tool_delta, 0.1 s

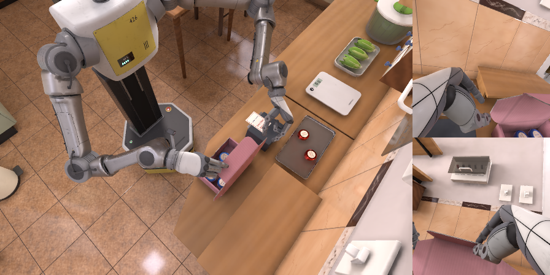R 48 687 223, 84 55 2, 49 -74 -45, 0, tips 17 41 134, 18 59 135, 7 49 67, -11 47 60. L 234 755 362, -46 65 -61, -80 0 60, 12, tips 15 -31 134, 17 -70 136, 7 -48 80, -11 -43 72. Base. Camera 896, -1 90 43, 100 1 0

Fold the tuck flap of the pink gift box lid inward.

R504505495506500504502t499495500i499506500m500500501r500500500 L500500500500500500499t500500500i500500500m500500500r500500500 B500500500
